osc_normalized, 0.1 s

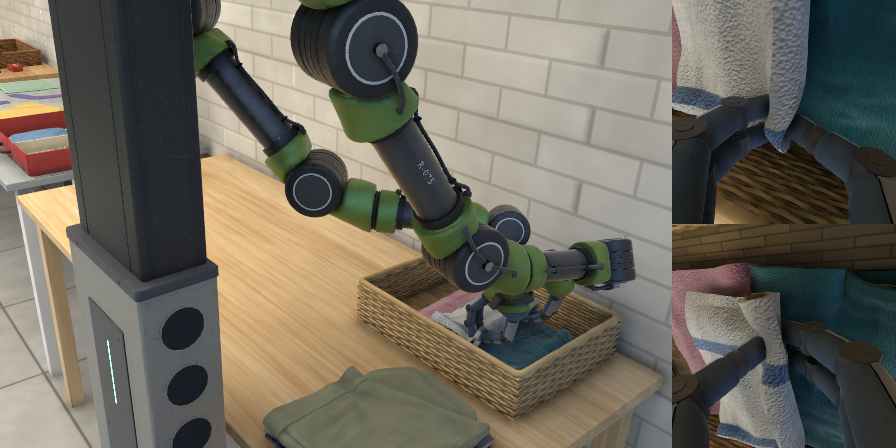R 608 -191 71, 1 39 -92, -2 -92 -39, 5, tips 0 -19 144, 12 2 146, -12 5 146. L 469 -188 71, 1 39 -92, -2 -92 -39, 4, tips 0 7 142, 12 -14 146, -12 -15 147. Base. Camera -448 -830 777, 59 70 -41, 77 -64 2

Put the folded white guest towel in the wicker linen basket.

[0.002, -0.011, 0.002, -0.019, 0.000, -0.003, 0.53, 0.000, -0.036, 0.009, 0.000, 0.053, 0.005, 0.000, 0.049, 0.007, 0.001, -0.008, 0.001, -0.018, 0.000, 0.000, 0.53, 0.000, 0.046, 0.008, 0.000, -0.035, 0.006, 0.000, -0.038, 0.006, 0.000, 0.000, 0.000]
